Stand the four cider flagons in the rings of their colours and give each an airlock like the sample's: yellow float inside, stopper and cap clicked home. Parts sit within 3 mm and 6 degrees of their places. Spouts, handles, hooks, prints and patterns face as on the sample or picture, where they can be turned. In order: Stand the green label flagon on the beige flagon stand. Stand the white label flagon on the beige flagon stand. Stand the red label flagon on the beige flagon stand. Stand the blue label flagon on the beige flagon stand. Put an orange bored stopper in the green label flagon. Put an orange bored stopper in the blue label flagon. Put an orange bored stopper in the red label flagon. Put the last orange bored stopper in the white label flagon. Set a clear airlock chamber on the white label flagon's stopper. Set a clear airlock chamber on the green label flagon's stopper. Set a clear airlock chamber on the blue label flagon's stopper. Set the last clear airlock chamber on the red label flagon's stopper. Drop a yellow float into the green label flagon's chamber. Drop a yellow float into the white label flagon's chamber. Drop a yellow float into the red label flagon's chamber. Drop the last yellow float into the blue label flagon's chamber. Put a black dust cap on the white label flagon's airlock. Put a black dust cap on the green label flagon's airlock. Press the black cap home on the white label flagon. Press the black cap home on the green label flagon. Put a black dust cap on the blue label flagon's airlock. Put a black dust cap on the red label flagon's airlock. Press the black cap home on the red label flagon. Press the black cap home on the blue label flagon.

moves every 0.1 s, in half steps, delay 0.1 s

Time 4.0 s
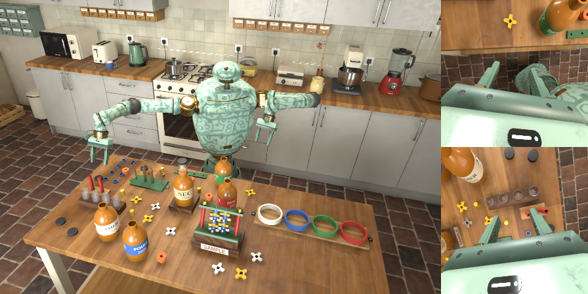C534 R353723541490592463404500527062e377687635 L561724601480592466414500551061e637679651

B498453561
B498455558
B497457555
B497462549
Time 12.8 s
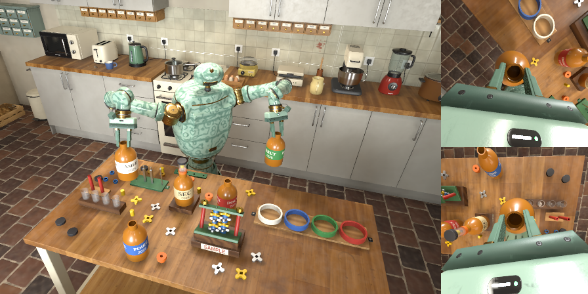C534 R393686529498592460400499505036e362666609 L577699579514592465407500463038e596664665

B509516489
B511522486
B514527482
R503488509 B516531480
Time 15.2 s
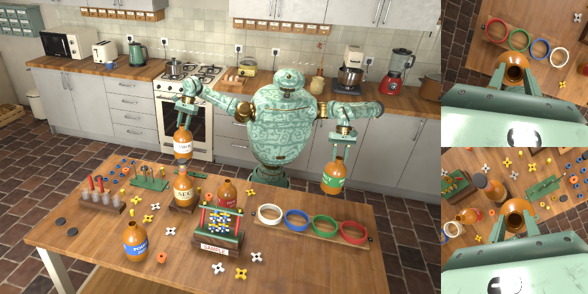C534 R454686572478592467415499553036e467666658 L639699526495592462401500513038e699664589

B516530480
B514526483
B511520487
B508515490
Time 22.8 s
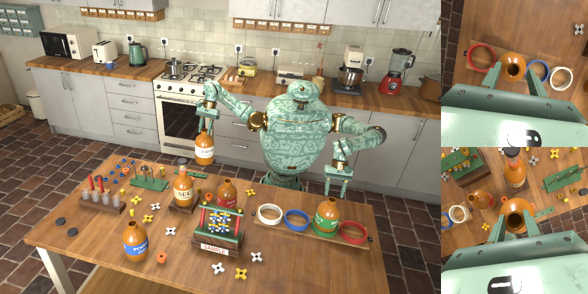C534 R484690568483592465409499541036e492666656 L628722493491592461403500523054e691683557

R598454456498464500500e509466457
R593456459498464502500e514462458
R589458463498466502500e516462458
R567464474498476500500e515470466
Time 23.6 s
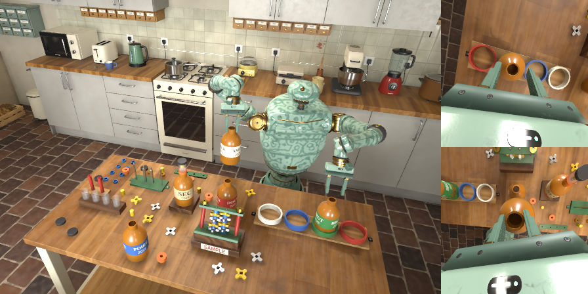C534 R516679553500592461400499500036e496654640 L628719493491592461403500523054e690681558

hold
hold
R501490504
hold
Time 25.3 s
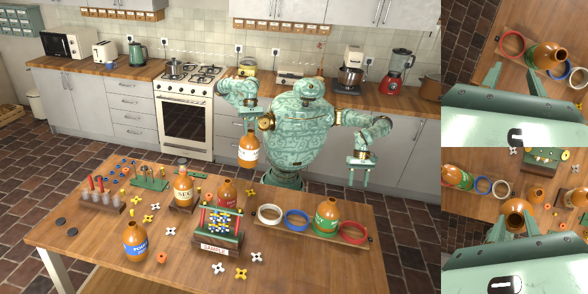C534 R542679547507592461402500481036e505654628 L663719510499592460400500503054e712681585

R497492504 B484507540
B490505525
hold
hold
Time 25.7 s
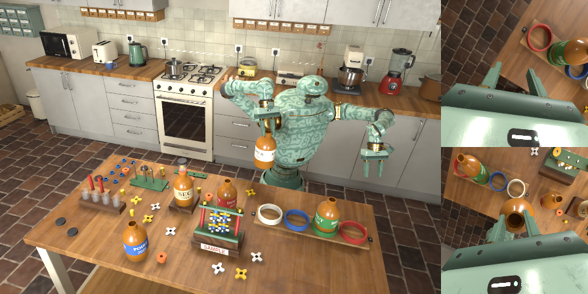C534 R559679546512592463405500468036e512654622 L685719525504592460400500491054e723681606

hold
L502498502
hold
hold
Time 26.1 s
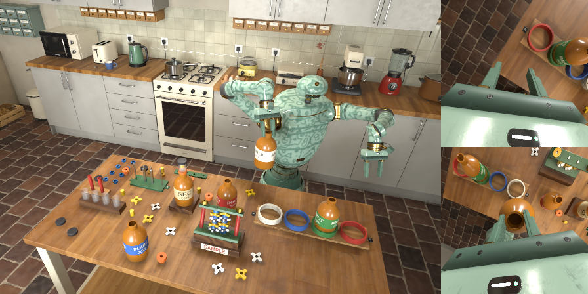C534 R559679546512592463405500468036e512654622 L684719524504592461400500491054e723681606

hold
R504504499500504500500
R511520496498508500500
R516538488500512500500
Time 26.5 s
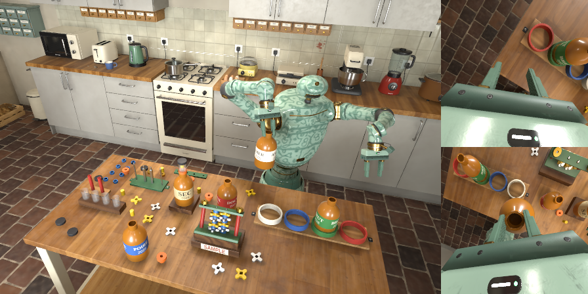C534 R559680545512592462405500469036e512654622 L684719525504592460400500491054e723681606

R519554483502516500500
R524566477502520500500
R526570478502522500500
R526572478502522502500
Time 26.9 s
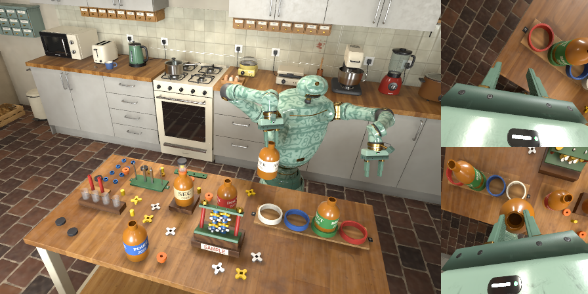C534 R564694540507591460402500481036e513655617 L684719525504592460400500491054e723681606

R526570478502522502500
R523566479502520500500e537478459
R521558483502518500500
R514540490502514502500e524496463
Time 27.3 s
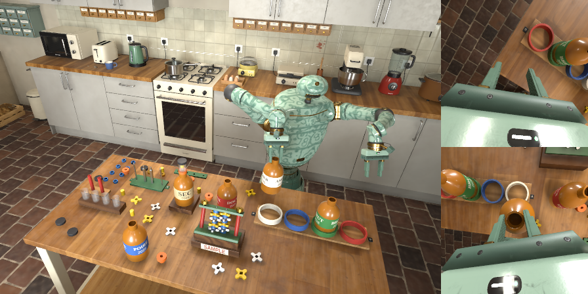C534 R569709534501591459400500496036e518652608 L685719525504592460400500491054e723681606

R511520496502508502500e511508467
R506504499502504500500
R501494504500502500500
hold
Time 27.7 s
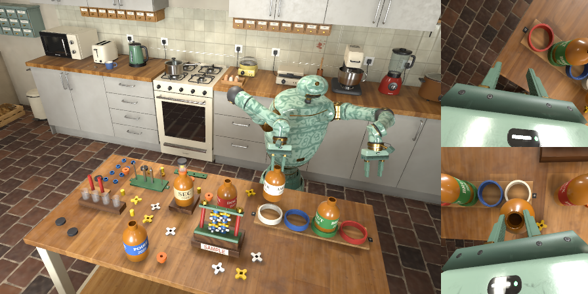C534 R572719531497592461400499505036e521653601 L685719524504592460400500491054e723681606

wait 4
R501488504
hold
R501488504
R501488504
hold
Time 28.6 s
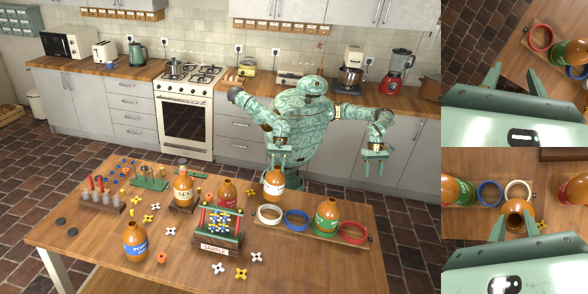C534 R572719531497592461400499506036e521652601 L685719525504592461400500491054e723681606

hold
R499490492
R495492479498498500500
R491492464498496500500
R489494454500496500500
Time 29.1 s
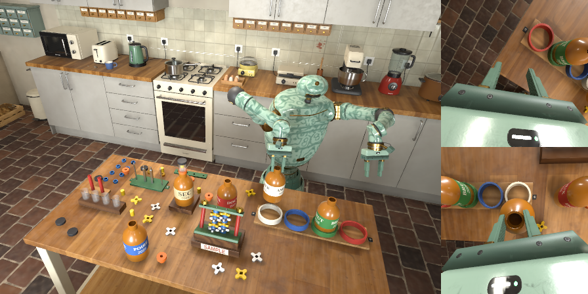C534 R571720528497592461400499505036e521653600 L685719525504592460400500491054e723681606

R488494446500496498500
R487494441498496498500
R487500450498496500500
R493508465
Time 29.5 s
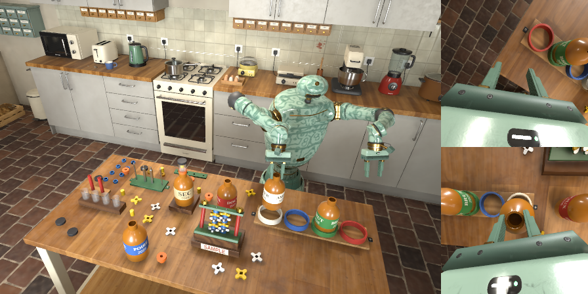C534 R569721517499592461400500502036e522657593 L685719525504592460400500491054e723681606

R496512483
R500514498
R501512506
R501508506500498498500
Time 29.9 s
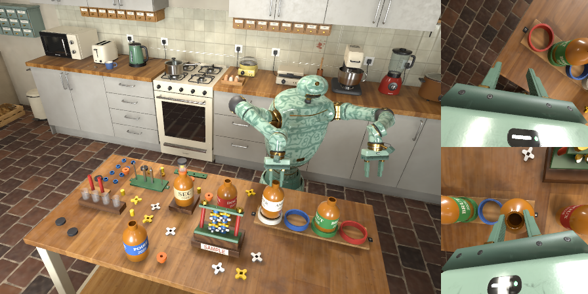C534 R567726510500592460400500501036e523660588 L685719524504592461400500491054e723681606

R503500507
R501494506500500500500
R501490504
hold
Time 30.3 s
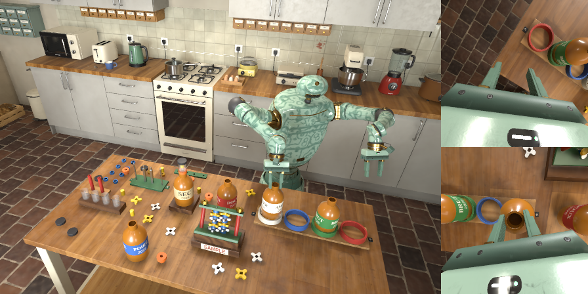C534 R567729510500592461400501501036e523661588 L684719524504592461400500491054e723681606

hold
hold
R499492504
R497498506
R497504506
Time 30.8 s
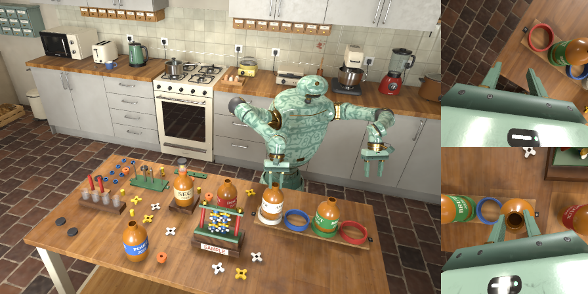C534 R567729510500592461400501501036e523661588 L685719524504592461400500491054e723681606

R499510506
R501512506
R501508506
R499500504
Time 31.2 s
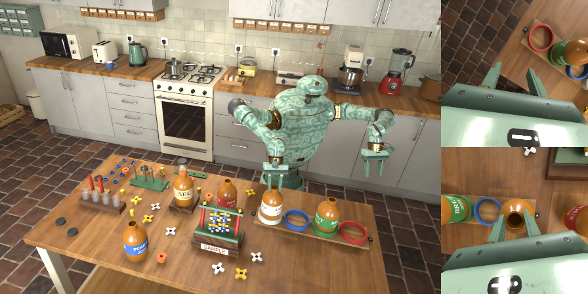C534 R566734510500592460400501501036e522663587 L685719524504592461400500491054e723681606

hold
hold
R501494504
R502502502500500500517
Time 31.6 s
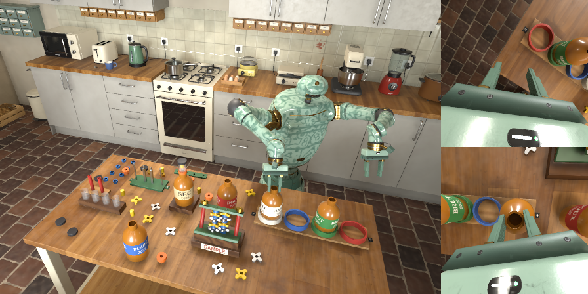C534 R566734510501592460400501501036e522663587 L685719525504592460400500491054e723681606

hold
hold
hold
R497496504
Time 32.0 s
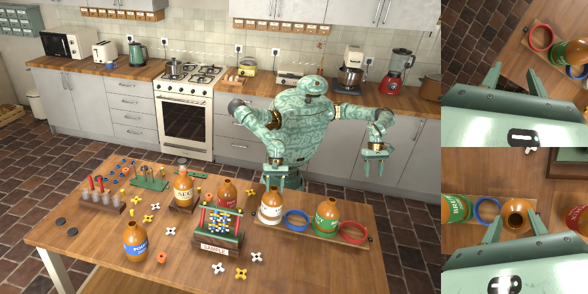C534 R567735510501592460400501501053e522664586 L685719525504592460400500491054e723681606

R497482504
R500466502
R500452500
R498444500500500502508
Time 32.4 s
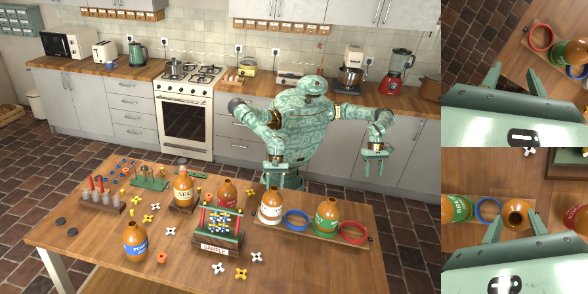C534 R566730510501592460400501501053e522662587 L685719525504592460400500491054e723681606

R487450492498502502500
R474460482496504501500
R462478472494504501500
R451492464492506501500
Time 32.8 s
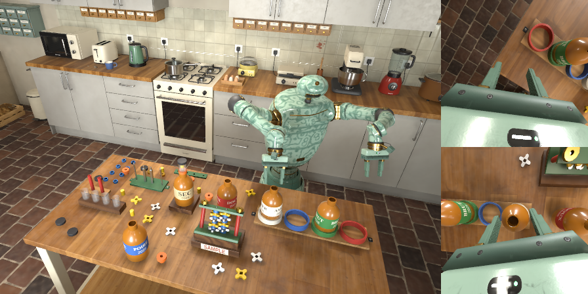C534 R562720507499591458400500502061e522660590 L685719525504592460400500491054e723681606

R436496454488508500500
R425496446486508500500
R420496443484508502500
R416496441484510502500
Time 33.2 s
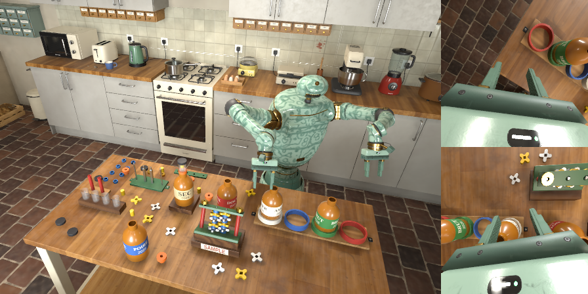C534 R548720496497587451400501508061e519665589 L685719525504592460400500491054e723681606

R416496439483510504500
R416494439483510504500
R422494444485510504500
R429496449486510502500
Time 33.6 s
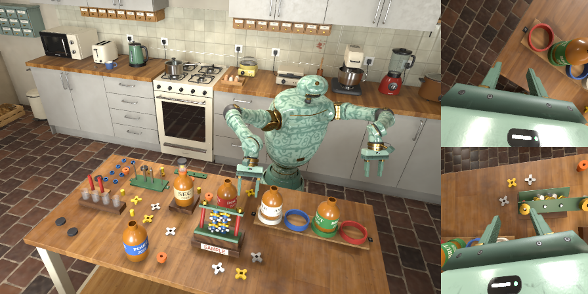C534 R529719483491581442401500516061e517671586 L685719525504592460400500491054e723681606

R447496462488506502500
R463496474491504503500
R482496487
hold
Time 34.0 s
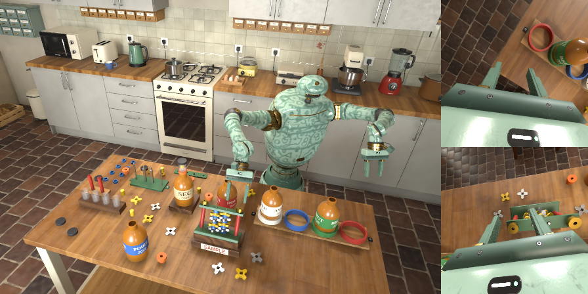C534 R518719475487577437402500520061e518674583 L685719525504592460400500491054e723681606

hold
hold
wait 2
R502498500
R502500498
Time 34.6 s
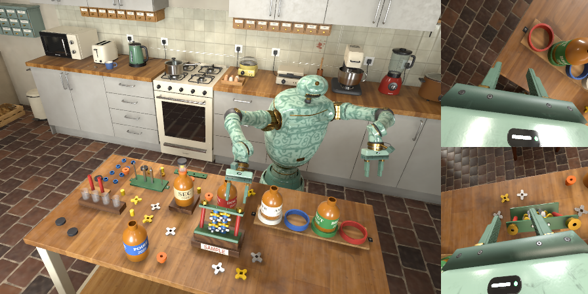C534 R518719475487576437402500520061e518675583 L685719525504592460400500491054e723681606

hold
hold
hold
B500499500
B499495500
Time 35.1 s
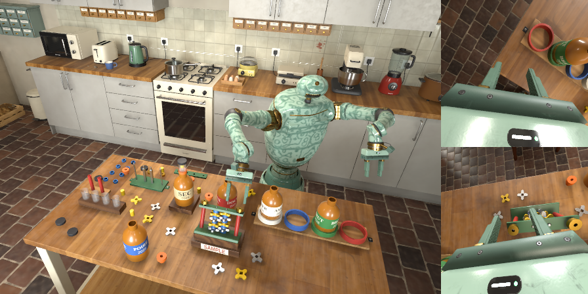C534 R518719475487576437402500520061e518674582 L685719525504592460400500491054e723681606

B498489500
R496500501 B496484500
B495479500
B494474500
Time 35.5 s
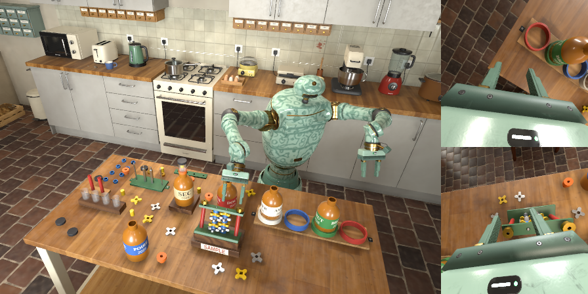C534 R514719474487576437402500520061e514674582 L680719524504592460400500491054e718681605

B493469500
B492465501
B492461501
B491457500
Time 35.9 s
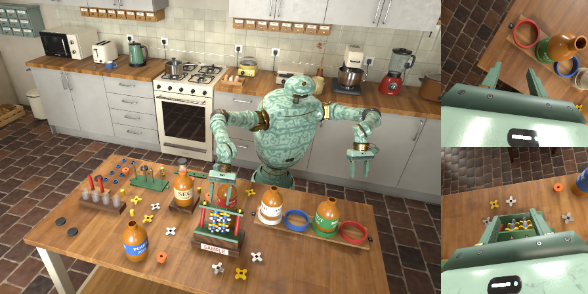C534 R498719472487576437402500520061e501675580 L665719523504592460400500491054e705681604

B490455500
B490454500
B489452500
B489449500
